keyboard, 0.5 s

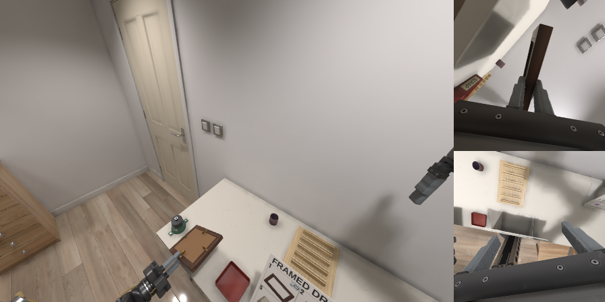R 467 256 206, 0 100 0, 97 0 -25, 110. L -203 718 302, 64 1 77, -40 -85 34, 16. Base. Head 14 32. Camera 820, 0 53 85, 100 0 0

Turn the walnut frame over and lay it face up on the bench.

L> d20 r9 w8 k30 l37 x16
